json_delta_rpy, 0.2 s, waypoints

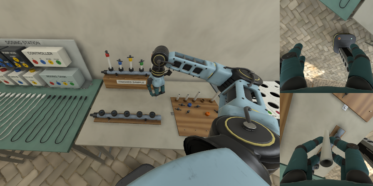R 408 -298 986, -1 -1 -100, -100 -1 1, 10, tips 19 -13 131, 19 13 130, -19 5 127, -19 -6 127. L 328 375 1068, 0 0 -100, 0 -100 0, 112, tips 19 66 131, 19 -66 131, -19 -66 131, -19 66 131. Base. Head -29 47. Camera 122 -39 1389, 59 -34 -73, -49 -87 0

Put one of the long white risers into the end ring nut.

{"right": {"position": {"x": 25.6, "y": 86.4, "z": -5.5}, "rotation": {"roll": 0.4, "pitch": -0.2, "yaw": 8.5}, "grip": 0.00, "thumb": {"thumb_x": 0.0, "thumb_y": 13.7, "thumb_z": -5.9}, "index": {"index_x": 0.0, "index_y": -22.7, "index_z": -11.8}, "middle": {"middle_x": 0.0, "middle_y": -11.6, "middle_z": -6.7}, "ring": {"ring_x": 0.0, "ring_y": 12.6, "ring_z": -6.9}}, "left": {"position": {"x": -0.1, "y": 0.4, "z": -0.1}, "rotation": {"roll": -0.1, "pitch": -0.1, "yaw": 0.0}}, "base": {"forward": -0.1, "left": -0.1, "turn_left": 0.0}, "head": {"pan": 0.1, "tilt": 0.0}}
